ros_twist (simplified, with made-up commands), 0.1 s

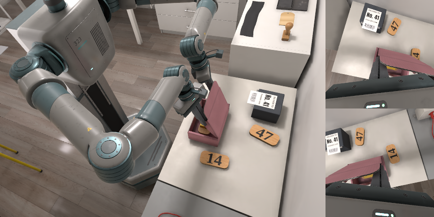R 598 -59 151, 35 0 -94, -36 -92 -13, 2. L 599 92 151, 35 0 -94, 35 -93 13, 2. Base. Camera 754 -502 930, -36 47 -81, 90 39 -17

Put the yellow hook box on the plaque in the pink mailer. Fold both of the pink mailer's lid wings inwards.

right_twist: {linear: {x: -0.050, y: 0.001, z: -0.047}, angular: {x: 0.02, y: -0.65, z: -0.08}}
right_gripper: {position: 0.000}
left_twist: {linear: {x: -0.048, y: -0.003, z: -0.051}, angular: {x: -0.03, y: -0.66, z: 0.04}}
left_gripper: {position: 0.000}
cmd_vel: {linear: {x: 0.000, y: 0.000}, angular: {z: 0.00}}
